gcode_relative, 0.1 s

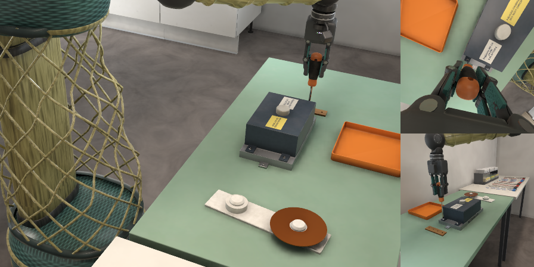R 834 94 1009, 0 0 -100, -99 -14 0, 30. Camera 1088 -1362 1701, -32 78 -54, 92 40 3

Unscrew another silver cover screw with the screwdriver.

G91 G1 X-0.4 Y1.0 Z0.1 A0.0 B0.0 C11.1 S21.2
